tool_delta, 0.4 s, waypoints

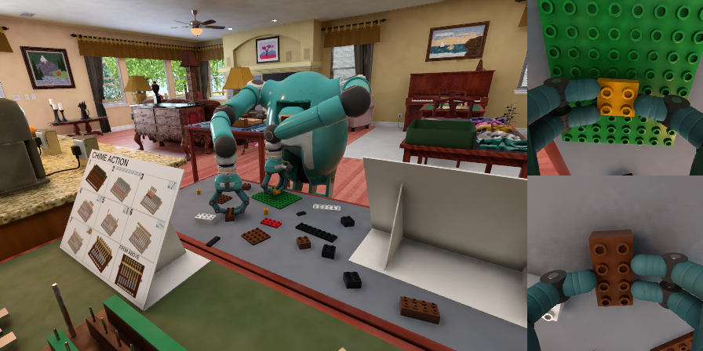R -129 422 816, 0 100 0, 100 0 5, 26, tips 0 -23 129, 12 20 130, -12 20 130. L 32 414 970, 1 100 2, -73 2 -68, 25, tips 0 23 129, 12 -19 131, -12 -19 130. Base. Camera 436, -1 33 94, 100 4 0

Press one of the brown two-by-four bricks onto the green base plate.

R500500497500500500485t500503499i500497499m500497499 L500500500500502500485t500490495i500508496m500507497
